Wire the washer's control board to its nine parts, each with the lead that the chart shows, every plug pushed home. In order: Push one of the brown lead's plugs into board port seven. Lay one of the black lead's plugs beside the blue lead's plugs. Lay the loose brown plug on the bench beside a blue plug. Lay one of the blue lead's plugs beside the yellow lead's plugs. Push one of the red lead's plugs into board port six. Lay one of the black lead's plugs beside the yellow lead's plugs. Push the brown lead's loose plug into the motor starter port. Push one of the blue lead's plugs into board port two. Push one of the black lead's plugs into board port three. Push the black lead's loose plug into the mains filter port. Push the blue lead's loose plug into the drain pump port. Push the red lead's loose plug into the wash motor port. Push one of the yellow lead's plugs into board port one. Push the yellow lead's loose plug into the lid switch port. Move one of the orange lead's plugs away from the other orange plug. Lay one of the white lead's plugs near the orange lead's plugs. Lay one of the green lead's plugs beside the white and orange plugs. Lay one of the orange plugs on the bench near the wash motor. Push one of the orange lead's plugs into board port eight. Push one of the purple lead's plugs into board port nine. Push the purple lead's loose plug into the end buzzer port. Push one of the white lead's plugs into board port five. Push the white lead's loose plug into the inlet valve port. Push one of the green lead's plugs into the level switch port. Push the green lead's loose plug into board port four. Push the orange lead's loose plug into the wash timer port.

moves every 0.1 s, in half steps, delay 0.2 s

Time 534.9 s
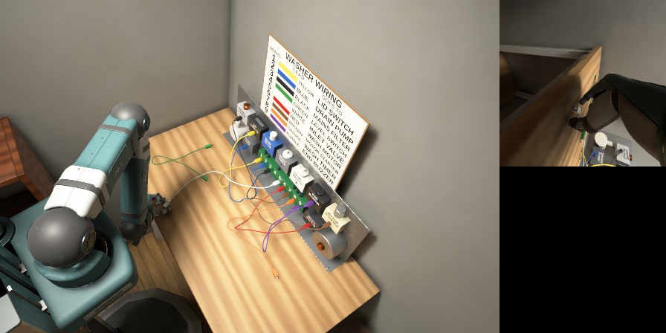C553 R437778411561567543443500582021t515522624i515572626m506543574e430660406

Rt500505500i500494500
Rt500504500i500494500
Rt500504500i500494500
Rt500504500i501494500
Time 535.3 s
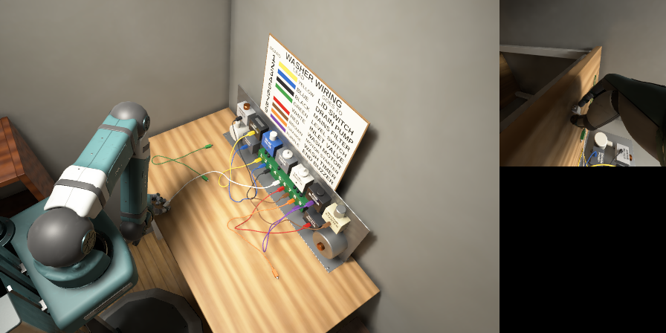C553 R437778411561567543443500582010t515529624i515565626m506543574e430660406

Rt500504500i501493500
Rt500501499i500497499
Rt500507498i501492497m500500499
Rt501513496i502487495m500500497
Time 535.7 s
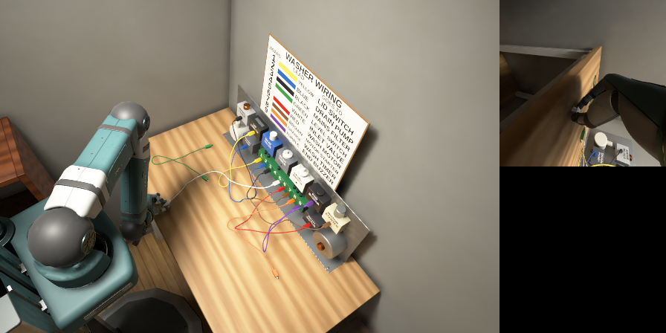C553 R437778412561567543443500582003t515532625i516558627m506543574e430660406

Rt502516495i503485494
Rm500500497
Rt501515495i502485494m500500497
Ri502485494m500500497
